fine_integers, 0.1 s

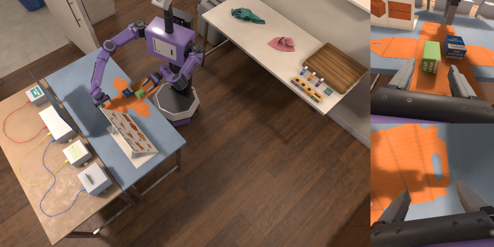R 657 -239 39, -4 2 -100, 93 -37 -4, 94. L 376 -48 50, 85 -38 -37, -42 -91 -4, 68. Base. Camera 1169 717 1574, -39 -20 -90, -48 88 1
65683,-23903,3933,-25697,-17426,301,9394,37551,-4819,5004,23769,-5612,16232,6776,0,0,0

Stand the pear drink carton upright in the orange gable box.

65680,-23904,3932,-25700,-17429,289,9400,37939,-4776,4856,23576,-4519,16754,6776,0,0,-1
